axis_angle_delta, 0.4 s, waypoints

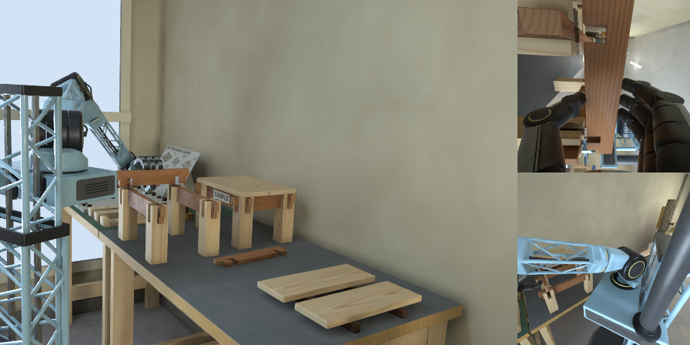R 602 128 242, -46 -89 2, 1 2 100, 54, tips 0 -41 176, 30 36 178, 0 36 178, -30 36 178. Base. Camera -877 -1193 565, 86 49 -15, 50 -87 5

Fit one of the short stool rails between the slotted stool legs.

position: 0.1 0.0 -1.0; gripper: 4.0; thumb: 0.0 2.9 -0.8; index: 0.0 -1.5 -0.4; middle: 0.0 -1.5 -0.4; ring: 0.0 -1.6 -0.4
base: 0.0 0.0 0.0
